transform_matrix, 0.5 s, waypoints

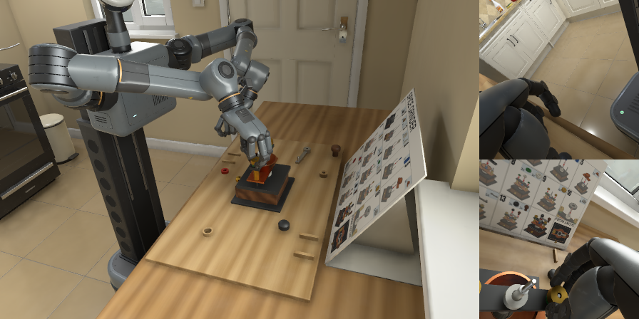R 611 -127 151, -1 0 -100, 95 -32 -1, 18, tips 16 31 123, 25 65 124, 6 65 124, -13 40 62. L 379 119 51, 0 1 -100, 33 94 1, 30, tips 17 -15 108, 27 -78 109, 6 -44 74, -13 -40 66. Base. Camera 1003 -778 610, -48 71 -52, 85 53 -7
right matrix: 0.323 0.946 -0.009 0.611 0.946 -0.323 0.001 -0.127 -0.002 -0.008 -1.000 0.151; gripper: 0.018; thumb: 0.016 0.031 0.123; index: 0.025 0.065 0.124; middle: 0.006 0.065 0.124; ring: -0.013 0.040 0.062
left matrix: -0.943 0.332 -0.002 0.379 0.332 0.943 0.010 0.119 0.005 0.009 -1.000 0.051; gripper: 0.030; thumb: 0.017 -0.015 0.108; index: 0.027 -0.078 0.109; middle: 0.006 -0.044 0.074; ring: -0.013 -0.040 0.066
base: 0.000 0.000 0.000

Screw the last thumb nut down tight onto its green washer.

right matrix: 0.762 0.648 -0.004 0.612 0.648 -0.762 -0.005 -0.127 -0.006 0.001 -1.000 0.151; gripper: 0.002; thumb: 0.021 0.056 0.113; index: 0.024 0.052 0.120; middle: 0.006 0.051 0.118; ring: -0.013 0.041 0.057
left matrix: -0.943 0.332 -0.002 0.379 0.332 0.943 0.009 0.120 0.005 0.008 -1.000 0.051; thumb: 0.017 -0.014 0.108; middle: 0.006 -0.044 0.075
